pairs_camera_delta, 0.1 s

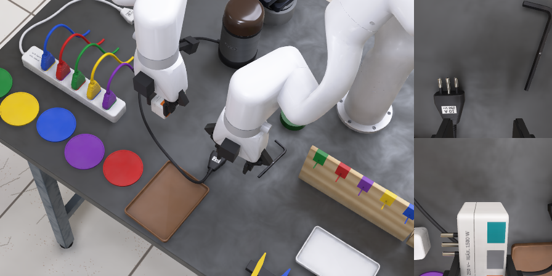R -92 -78 1377, -2 51 86, 79 54 -29, 34. L 58 37 1395, -6 47 88, 86 48 -19, 53. Camera 1313, 7 -47 -88

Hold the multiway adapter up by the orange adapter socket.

R: position x=-14 y=-14 z=-7 rotation rx=-4.1 ry=+15.1 rz=+9.2 grip=-19 | L: position x=-4 y=-2 z=+1 rotation rx=+0.0 ry=-0.2 rz=-0.4
